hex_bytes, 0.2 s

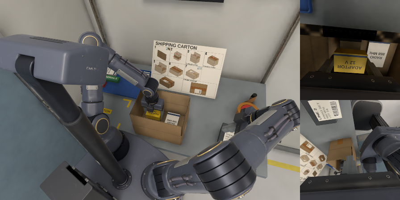R 224 682 355, -51 82 26, -45 0 -89, 0. L -67 893 583, 0 100 0, 95 0 -32, 79. Base. Camera 1832, -8 79 60, 99 10 0

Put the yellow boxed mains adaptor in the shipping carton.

800800800800800800FFF8067FF90C8008008005DE800800800
